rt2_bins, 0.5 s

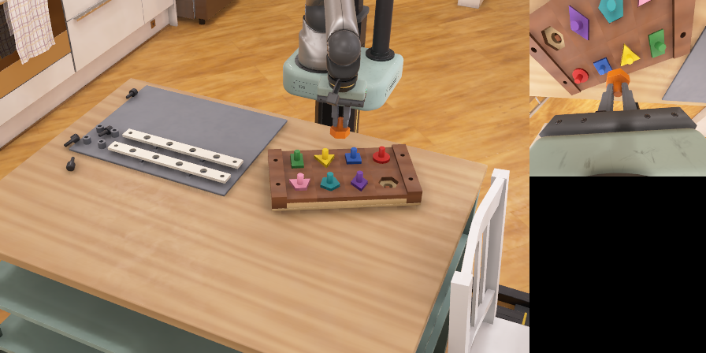R 458 214 150, -17 -5 -98, 19 -98 1, 14. Camera 1871 694 1098, -72 -35 -60, -43 90 -1

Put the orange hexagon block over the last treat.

0 155 210 107 128 137 140 254
